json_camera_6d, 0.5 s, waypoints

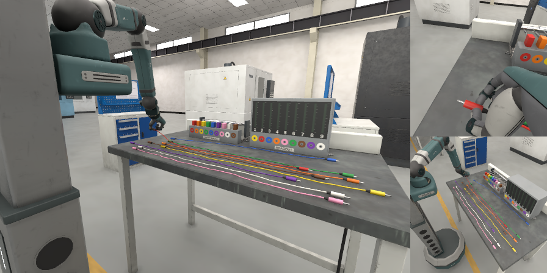R -309 -33 1164, -47 74 48, 71 -1 70, 1, tips 18 35 106, 19 56 108, 7 45 63. Base. Camera 260, 0 -98 -20
{"arm": {"position": [-0.309, -0.033, 1.164], "rotation": [-0.526, -0.671, 0.523, 0.711, -0.010, 0.703], "gripper": 0.001, "thumb": [0.018, 0.035, 0.106], "index": [0.019, 0.056, 0.108], "middle": [0.007, 0.045, 0.063]}, "base": [0.000, 0.000, 0.000]}

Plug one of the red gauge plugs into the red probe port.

{"arm": {"position": [-0.253, -0.045, 1.157], "rotation": [0.011, -0.716, 0.698, 0.853, 0.371, 0.366], "gripper": 0.000, "thumb": [0.018, 0.038, 0.104], "index": [0.019, 0.052, 0.106], "middle": [0.007, 0.045, 0.063]}, "base": [0.000, 0.000, 0.000]}
